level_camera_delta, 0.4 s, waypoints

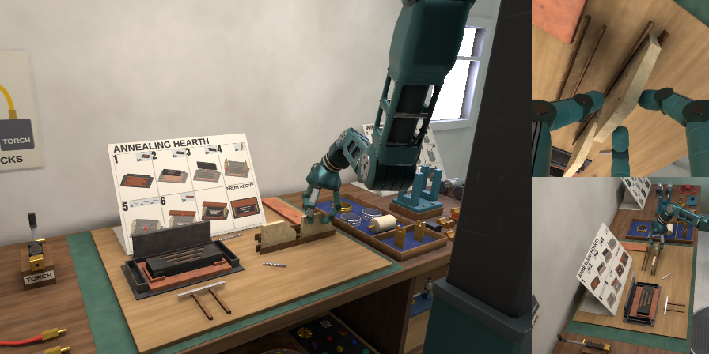R 154 435 1020, -18 98 -11, 52 0 -85, 40, tips 0 -28 153, 25 14 152, -24 14 153. Base. Camera 1320, 1 30 95, 100 -3 0

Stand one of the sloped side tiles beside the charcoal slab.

R501503500500500500467t500517496i481489494m520488493 B500500500
